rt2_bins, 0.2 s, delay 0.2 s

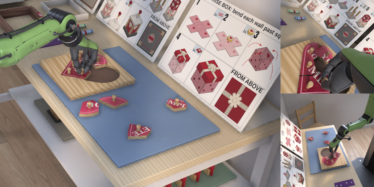R 451 -169 50, 0 2 -100, 100 -6 0, 5, tips 15 38 125, 24 59 126, 6 57 126, -10 40 61. Base. Camera -519 -1012 795, 71 45 -54, 58 -81 9

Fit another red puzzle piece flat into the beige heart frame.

0 128 128 128 128 128 128 201 128 124 128 128 130 128 128 131 128 128 128 130 128 128 128
